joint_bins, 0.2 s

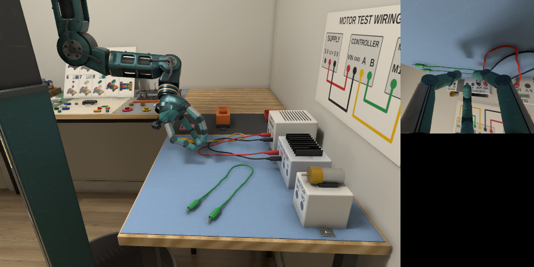R joints 39 -9 92 -43 -91 -10, 225 -298 64, 13 -68 -72, 96 -9 27, 27, tips 0 -22 152, 19 11 152, -19 11 152. Torso joints 826. Base. Camera -211 -781 364, 63 68 -39, 72 -69 -3

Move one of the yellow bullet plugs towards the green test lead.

128 130 134 162 107 166 46 128 128 128 128 128 128 128 128 128 128 128 128 128
